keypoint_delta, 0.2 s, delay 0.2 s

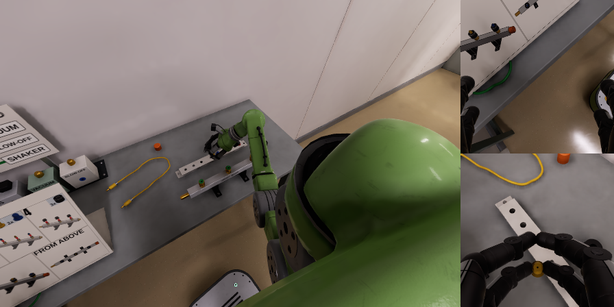R -89 650 523, -68 73 5, 7 -1 100, 0, tips 18 -8 145, 18 6 144, -18 12 146, -18 -12 146. L -533 637 -85, -3 79 61, 97 18 -19, 126, tips 18 74 147, 18 -74 147, -18 -74 147, -18 74 147. Base. Head -37 52. Camera 746, 0 79 62, 100 0 0

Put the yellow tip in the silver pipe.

R539458433503499472497498488t500496502i500506503m500500501r500500501 L501500499499500500499499500 B500500500
